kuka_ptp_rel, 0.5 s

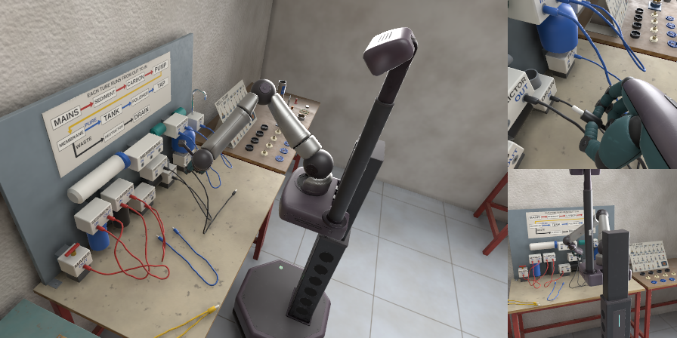R joints 16 58 56 102 85 -82 3, 577 83 236, 50 6 -86, -2 -100 -9, 0, tips 21 40 104, 18 61 106, 6 45 63, -10 44 55, -22 42 51. Torso joints 779. Base. Camera 44 1063 1161, 19 -76 -62, -93 -35 14

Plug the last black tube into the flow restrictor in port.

PTP_REL {A1 -7.85, A2 10.63, A3 -5.85, A4 -18.92, A5 -3.34, A6 1.64, A7 -7.61}
SET_thumb({thumb_x -0.5, thumb_y 0.3, thumb_z 1.4})
SET_index({index_x -0.3, index_y -0.5, index_z -1.7})
